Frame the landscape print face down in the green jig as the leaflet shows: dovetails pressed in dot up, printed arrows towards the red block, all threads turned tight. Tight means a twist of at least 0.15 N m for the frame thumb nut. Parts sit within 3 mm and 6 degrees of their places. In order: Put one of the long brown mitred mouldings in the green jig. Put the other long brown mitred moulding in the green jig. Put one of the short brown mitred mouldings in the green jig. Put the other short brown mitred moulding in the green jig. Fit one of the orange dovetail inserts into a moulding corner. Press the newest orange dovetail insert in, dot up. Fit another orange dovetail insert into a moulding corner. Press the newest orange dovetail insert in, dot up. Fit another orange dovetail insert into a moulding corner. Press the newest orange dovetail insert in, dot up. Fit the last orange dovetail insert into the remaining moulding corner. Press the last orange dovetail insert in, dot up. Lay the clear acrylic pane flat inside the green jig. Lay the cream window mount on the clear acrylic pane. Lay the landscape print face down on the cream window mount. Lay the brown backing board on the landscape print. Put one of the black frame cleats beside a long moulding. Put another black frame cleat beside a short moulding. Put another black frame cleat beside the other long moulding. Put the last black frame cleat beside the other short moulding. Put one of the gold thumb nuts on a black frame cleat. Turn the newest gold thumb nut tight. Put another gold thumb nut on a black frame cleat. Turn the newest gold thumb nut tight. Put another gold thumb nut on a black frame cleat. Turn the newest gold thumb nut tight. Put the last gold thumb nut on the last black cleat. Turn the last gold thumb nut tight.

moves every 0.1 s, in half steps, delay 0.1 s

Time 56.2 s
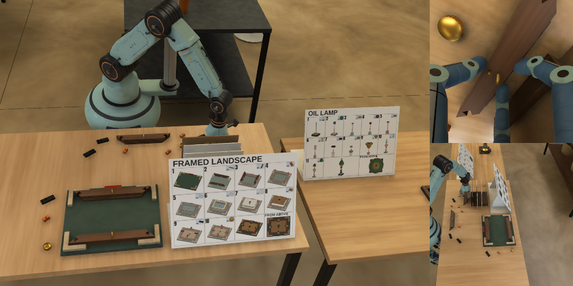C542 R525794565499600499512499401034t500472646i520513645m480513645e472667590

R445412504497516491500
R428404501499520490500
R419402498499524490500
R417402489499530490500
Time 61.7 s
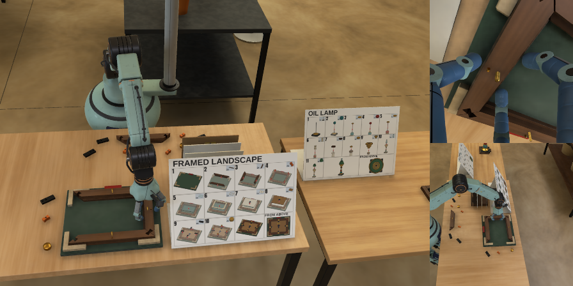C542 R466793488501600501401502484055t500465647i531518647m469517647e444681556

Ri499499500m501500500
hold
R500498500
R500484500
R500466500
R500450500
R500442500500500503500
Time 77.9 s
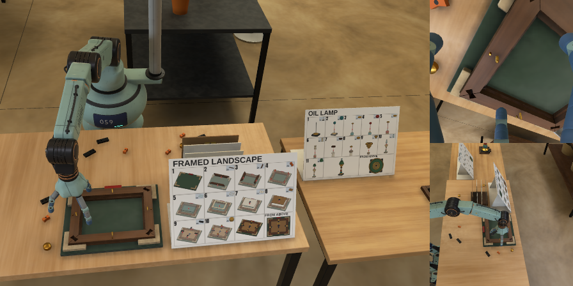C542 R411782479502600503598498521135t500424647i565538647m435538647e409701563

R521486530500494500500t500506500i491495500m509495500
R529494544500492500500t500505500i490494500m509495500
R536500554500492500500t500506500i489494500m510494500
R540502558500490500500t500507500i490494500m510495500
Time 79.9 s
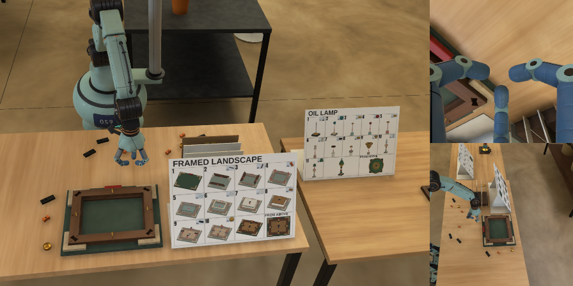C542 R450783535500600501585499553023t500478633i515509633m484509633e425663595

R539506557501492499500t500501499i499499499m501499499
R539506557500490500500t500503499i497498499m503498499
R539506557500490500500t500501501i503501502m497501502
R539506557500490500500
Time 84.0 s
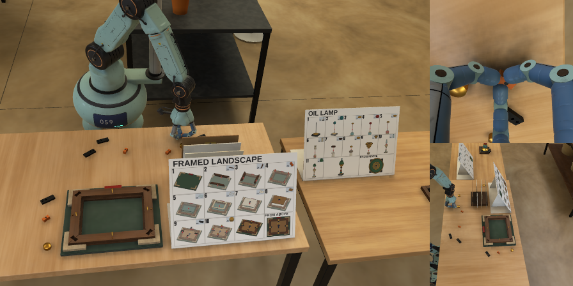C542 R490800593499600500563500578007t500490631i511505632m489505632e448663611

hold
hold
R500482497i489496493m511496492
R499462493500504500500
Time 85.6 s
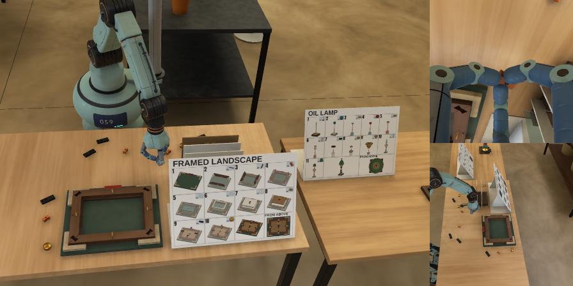C542 R469787538503600499599496485007t500490631i511505632m489505632e433666595

R473496398499552499500
R477502416499544499500
R486512446499528499500
R493520470499516499500
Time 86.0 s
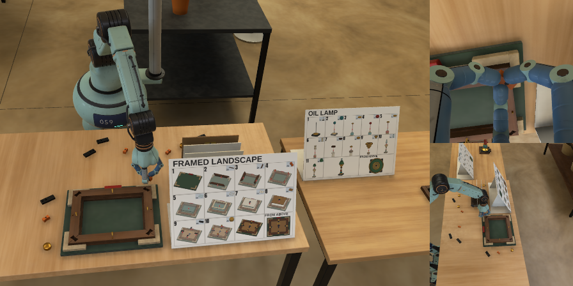C542 R463786515504600498585495448007t500490631i511505632m489505632e431675584

R499514487t500504498m512497492
hold
hold
hold
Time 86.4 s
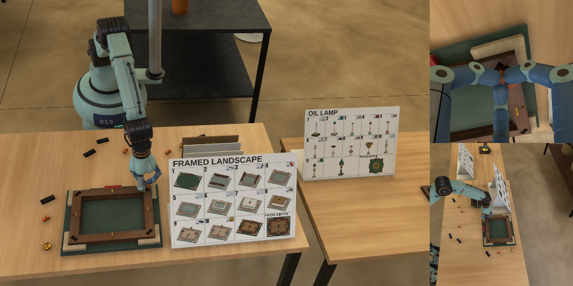C542 R462789511505600497581495442007t500490631i511505632m489505632e431678581

hold
R500504500
R500510500500500503500
R500512500
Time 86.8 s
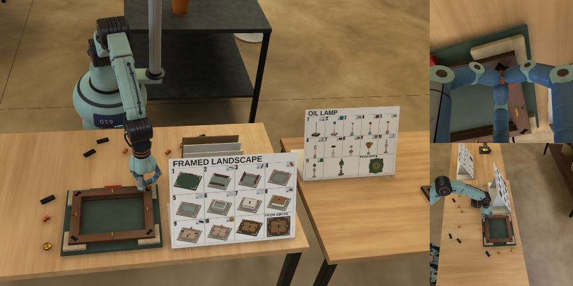C542 R462789511504600497581495442007t500490631i511505632m489505632e431678581

R500512500501498501500
R500512500
R499512499t500503499i487498492m512497491
R500512500
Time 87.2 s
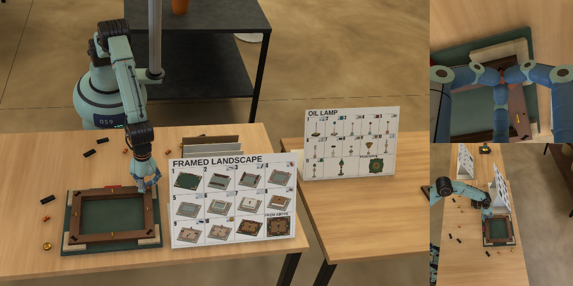C542 R462792511503600498582496442007t500490631i511505632m489505632e432680580

R500510500
R500506500
hold
hold
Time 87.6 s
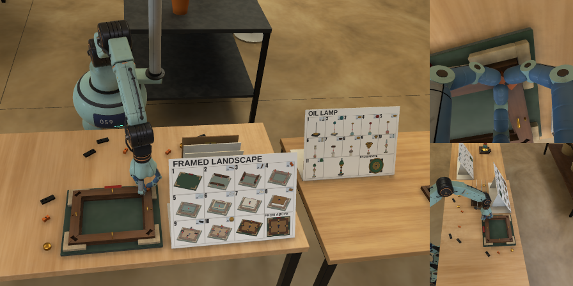C542 R462794511503600498582496442007t500490632i511506632m489506632e432681579

Rt500502499i490498494m510497494
Rt500501500i496499498m504499498
Rt500499500i501500500m499500500
Rt500497500i502501500m498501500
hold
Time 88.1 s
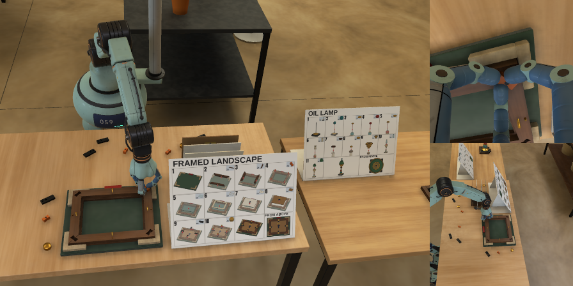C542 R462794511503600498582496442008t500489632i512506633m489506633e432681579

hold
Rt500499500
R501494499500500503500t500499500
R504488499501500504500t500498500
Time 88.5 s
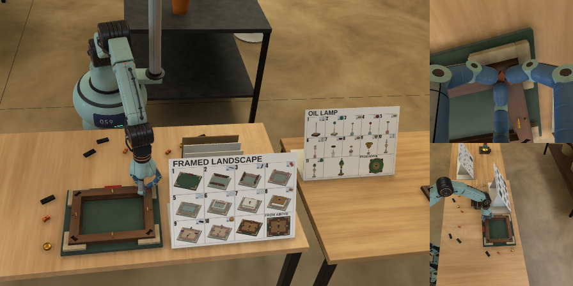C542 R462793511503600498582496442012t500487632i513507632m487507632e432681579

R507486496504500504500m500501500
R507488496506500503500t500504500i496498500m504498500
R506500497503500503500
R501514499i496498500m504498500
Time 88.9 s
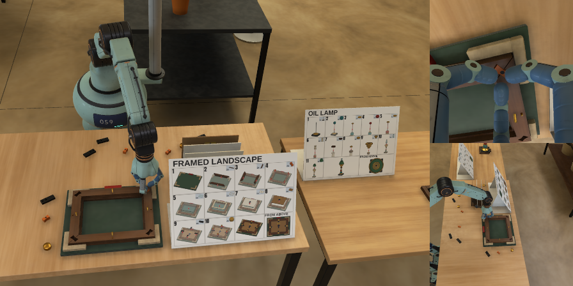C542 R463791511500600500582500442009t500488632i511506633m489506633e433682579

R500518500t500504501i496498500m504498500
R500516500t500504501i496498500m504498500
R500516500t500504500i496498500m504497500
R500520500t500503498i495497497m505497497
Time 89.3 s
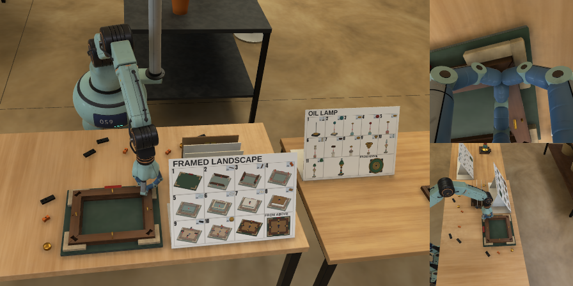C542 R463794511500600500582500442000t500492633i507504633m493504633e434684578

Rt500511492i485491487m515491487
Rt500518485i477487476m523487476
Rt500519484i477487475m524486474
R499512501t500518485m523487475
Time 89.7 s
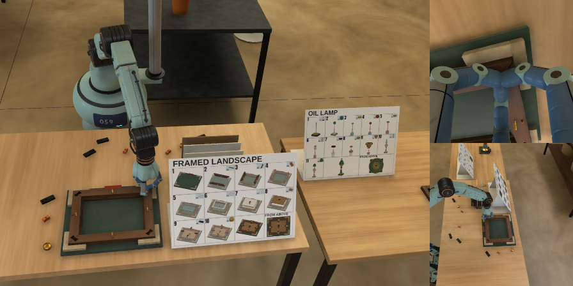C542 R463794510500600500582500442000t500494631i506503631m494503631e434684577

R499494501
R500476500
R500476500
hold
R500498500
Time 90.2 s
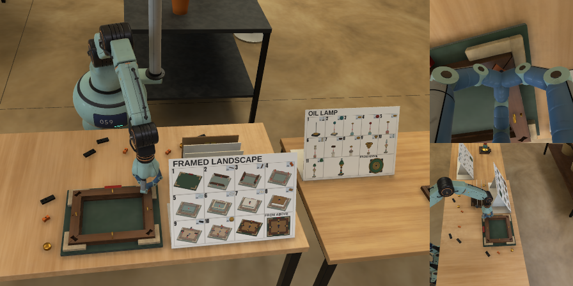C542 R463791511500600500582500442000t500494631i506503631m494503631e434682579

hold
R500496500
R500480500
R499464501t500515488i480489481m520488480
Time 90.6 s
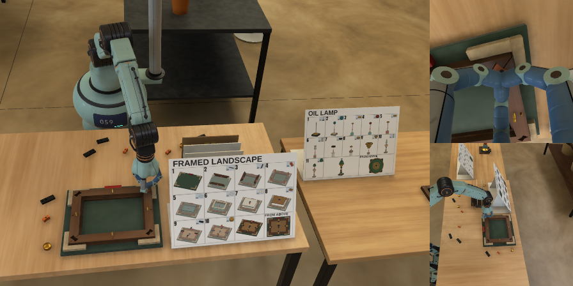C542 R463791511500600500582500442000t500494631i506503631m494503631e434682579

R498462510t500510491i485492486m516491486
R497470523t500506494i489495491m511494491
R494482545t500502498i494498496m506498496
R488494568t500499500i500501500m501501500
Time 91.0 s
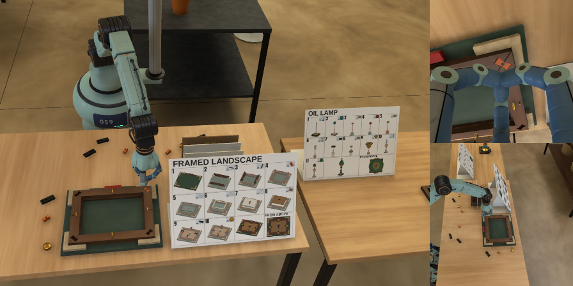C542 R463783513500600500582500442000t500494631i506503631m494503631e432677582

R485502582t500499500m500501500
R485504585
R490498566
R493494541
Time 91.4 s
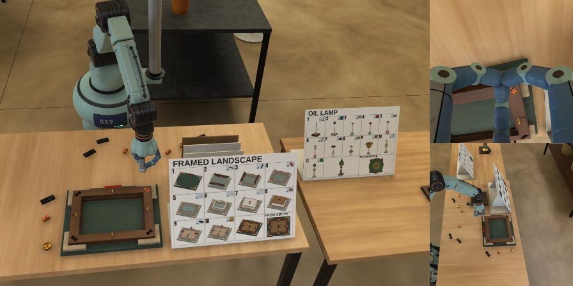C542 R460783530500600500582500442000t500492632i507504632m493505632e429667592

R497496520t500502501i498500501m502500501
hold
Rt500501500i499501500m501500500
Rt500501498i497499497m503499497
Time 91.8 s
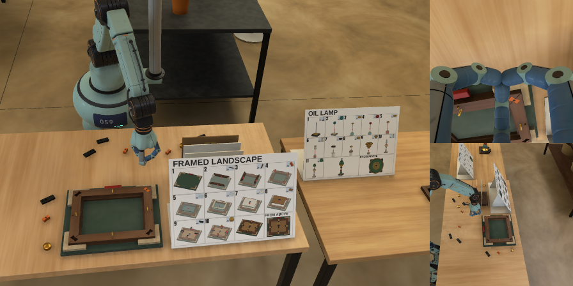C542 R459782535500600500582500442000t500492633i507505633m493505634e428664596

Ri497499497 B501501500
Rt500502499i497499498 B509504500
Rt500502499m503499498 B523509500
B537514500
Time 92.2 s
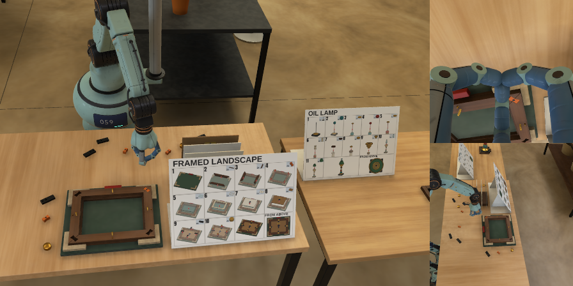C542 R460782535500600500582500442000t500492632i507505632m493505632e429664594

B544518500
B543518500
Rt500502499 B535514500
B520508500
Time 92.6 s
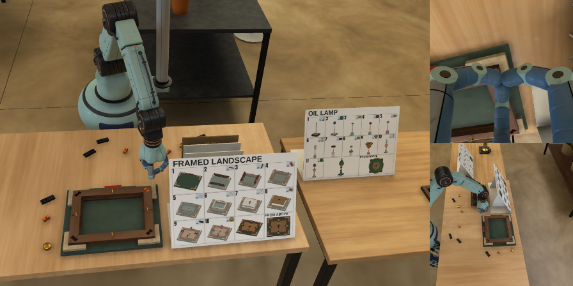C542 R470782518500600500582500442000t500493632i506505632m494505632e439664578

hold
Rt500502499
hold
hold
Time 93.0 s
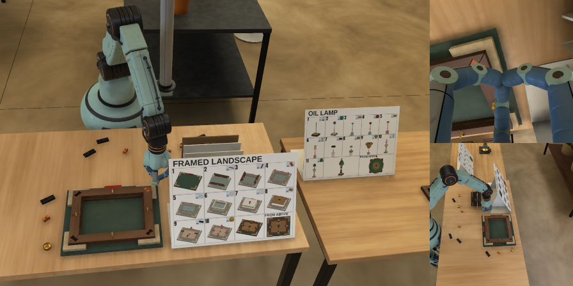C542 R473782513500600500582500442000t500493632i506505632m494505632e442664573

hold
hold
hold
R499486507500506500500
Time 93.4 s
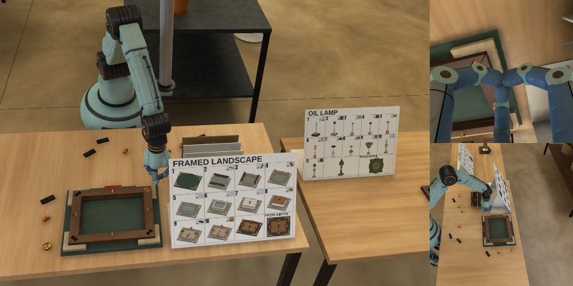C542 R473782513500600500582500442000t500493632i506505632m494505632e442664574

R498474518500514500500t500500499i500501499m500500499
R497482540500532500500t500494500i505503500m495503500
R494500562501550499500t500490501i509505501m492505500
R494512582501566499500t500491501m492505501
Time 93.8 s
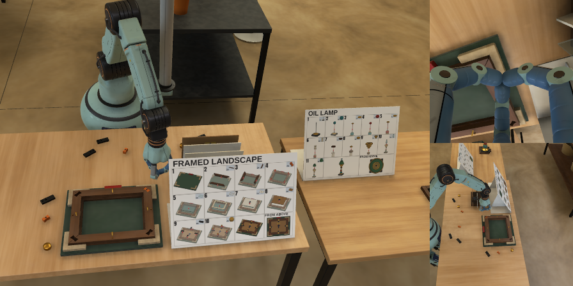C542 R472779518500600500574500432003t500491632i508506632m492506632e440661578

R493518596501578499500m495503500
R495522603501584499500i502501500m498501500
R498524606501584499500
R508524608501584499500m500499500
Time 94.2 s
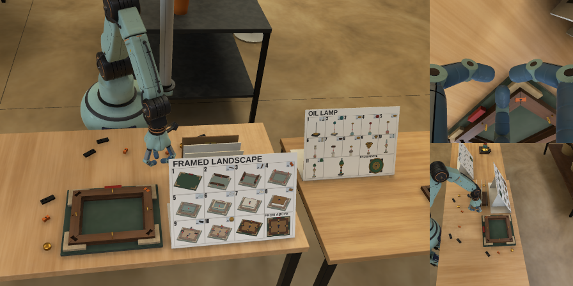C542 R471782538501600500527500404020t500483633i515510633m485510632e438655587

R517526606503582500500i500499500
R529526598503574500500m500499500
R536526582501564501500
R528528554501542501500
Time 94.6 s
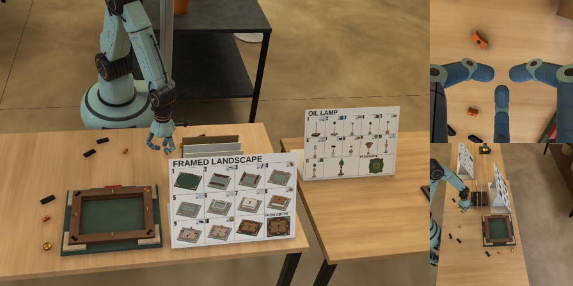C542 R475788561500600500467500406020t500482633i515509633m485509632e439652594

R517530528503522500500
R507520510503510500500
hold
hold
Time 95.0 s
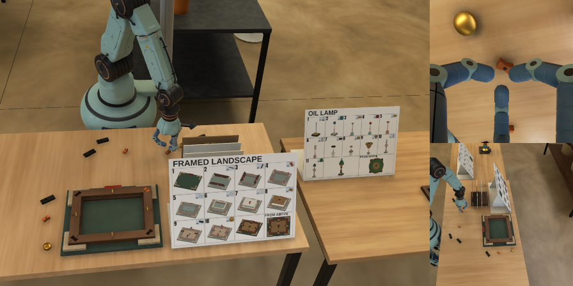C542 R479793569499600500448500415019t500482633i515509633m485509632e445654593

hold
hold
R500516500
R500530500499500499500
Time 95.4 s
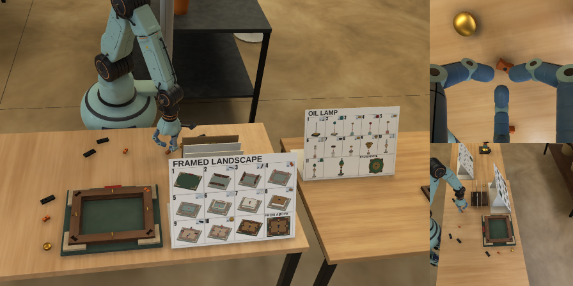C542 R479793569499600501448500415019t500482633i515509633m485509632e445654593

R501532499
R500526500
R499516501
hold
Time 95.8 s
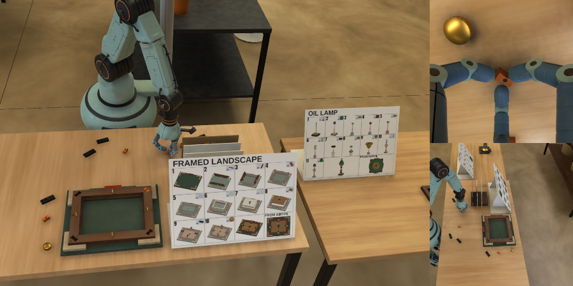C542 R479800569500600500448500415019t500482633i515509633m485509632e449657589

hold
Rt500505500i496497500m504497500
hold
Rt500505500i495497500m504497500
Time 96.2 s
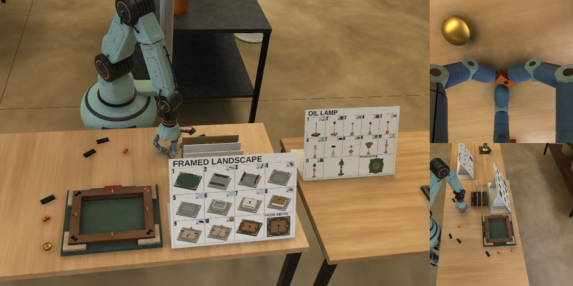C542 R479800569500600500448500415015t500485633i514508633m487508633e449658589

Rt500505500i495497500m504498500
Rt500505500i495497500m504498500
Rt500501498i497499497m503499498
Rt500503496i493496494m507496494
Rt500506494i489494490m511494491
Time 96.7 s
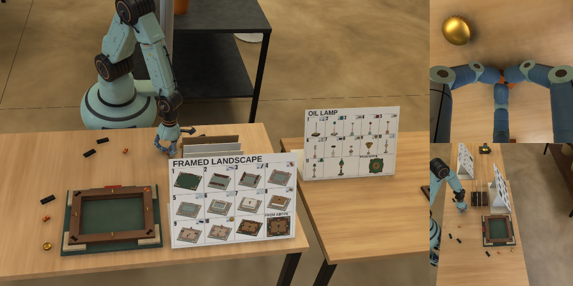C542 R479800569500600500448500415008t500489634i511506634m489506634e449658589

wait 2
Ri489496492
hold
Rm511496492
hold
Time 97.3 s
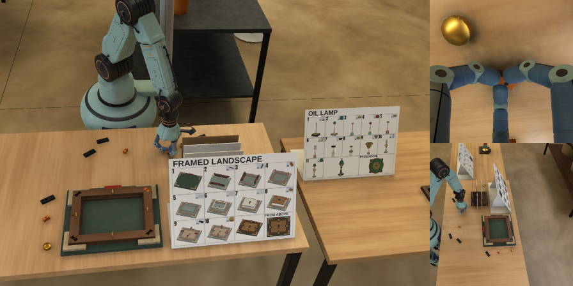C542 R479800569500600500448500415007t500490631i511505632m489505632e449658589

hold
R497478500
R490458493
R469458469499498496500
R448466442497498491500
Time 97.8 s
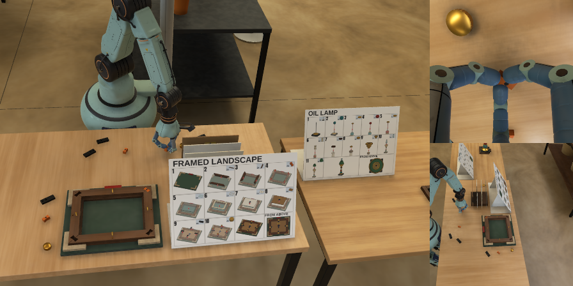C542 R477794568500600500448500415007t500490631i511505632m489505632e445655592

R434474413499500490500
R434480393497502491500t500505497i488496491
R447484378497504494500
R460484371499506496500
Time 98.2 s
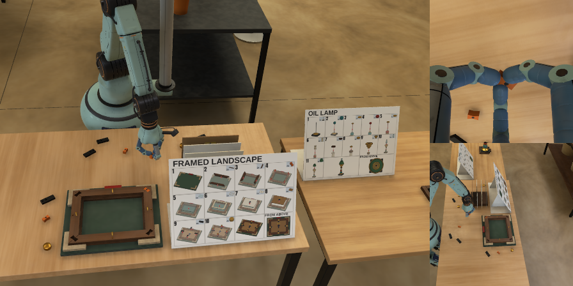C542 R464789548508600498447503415007t500490631i511505632m489505632e435653591

R474486365501508499500
R483488365501510501500
R487488364501510501500
R488488366500510500500t500504498i488497492m512497492
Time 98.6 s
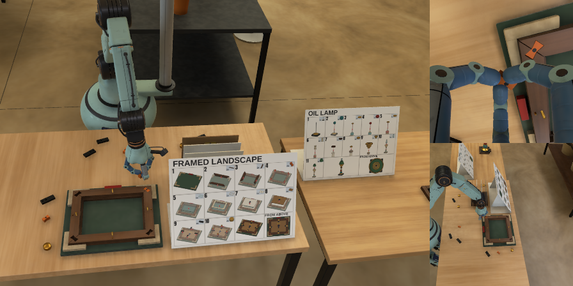C542 R458786518510600500442505419007t500490631i511505632m489505632e434659578

R490490364500510500500
R496490364501510501500
R512492370499506504500
R531498377497502508500
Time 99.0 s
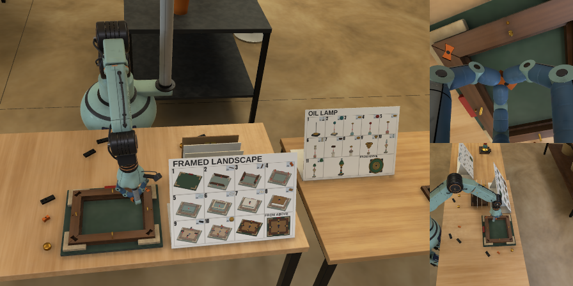C542 R457783489509600501436507423007t500490632i511505632m489505632e434672562

R556506397494494514500
R571516424491490517500
R563524452491490514500
R541528476494492508500
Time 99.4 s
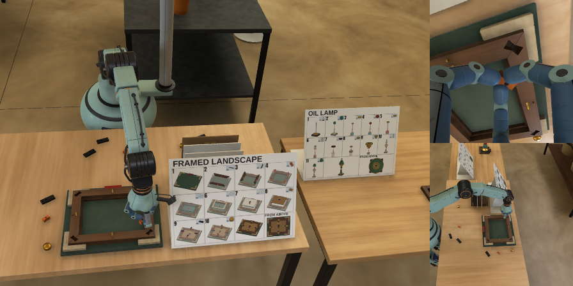C542 R468785468499600498440498420007t500490632i511505632m489505632e442692549

R520518492496496504500
Ri487497491m513497491
R500500500497500500500
R500500500
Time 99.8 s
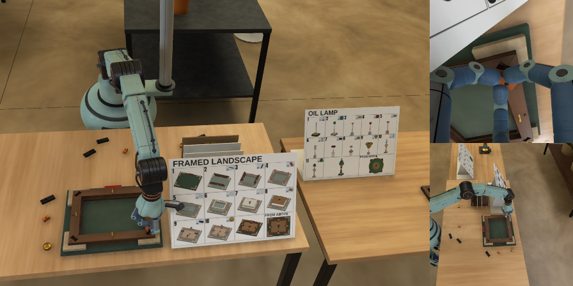C542 R472789466496600496442494419007t500490632i511505632m489505632e447698547

hold
hold
R500504500t500503499
R500508500501500499500
R500510500
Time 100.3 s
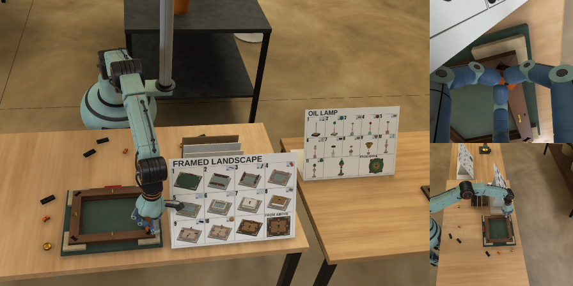C542 R472789466496600495442494419007t500490632i511505632m489505632e447698547

R501510499
R501510499501500499500
R500510500
R500510500
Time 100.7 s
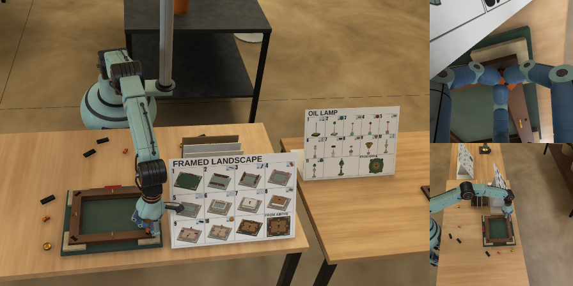C542 R472791466497600496442495419007t500490632i511505632m489505632e447699546

R500508500
R500508500
R500508500
R500506500i487498491
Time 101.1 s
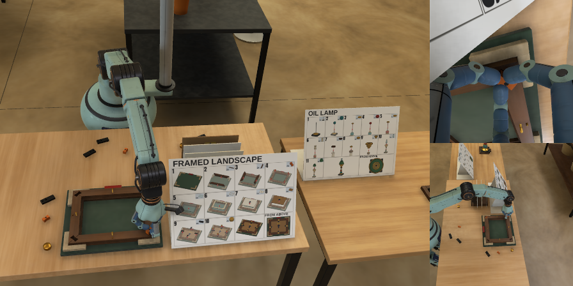C542 R472793466497600497442496419007t500490632i511505632m489505632e447700546

hold
hold
hold
Rt500501499i493499495m507498495
Rt500499500i499500500m501500500
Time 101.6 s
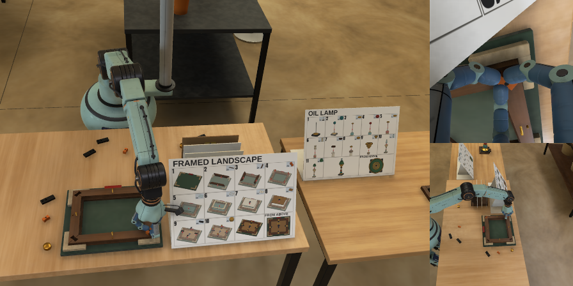C542 R472794466497600497442496419007t500490632i511505632m489505632e447701545

Rt500498500i502501500m498501500
Rt500498500
Rt500498500i502501500m498501500
hold
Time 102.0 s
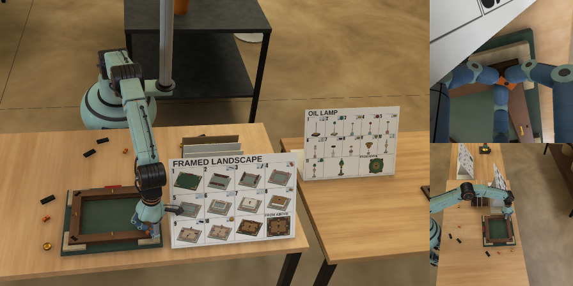C542 R472794466497600497442496419011t500488632i512506633m488506632e447701545

R499496499t500499500
R497490497501500499500t500499500
R497486494504500496500
R496486493507500496500i500501500m500501500
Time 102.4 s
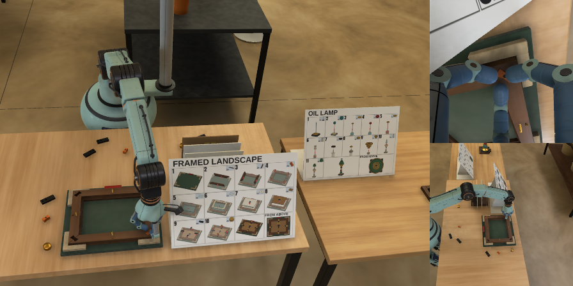C542 R471792466498600497442497419013t500486632i513507633m487507633e446701545

R496494496t500505500i495498500m505498500
R497508497
R499518499i495497500
R500518500t500504501i495497500m505497500
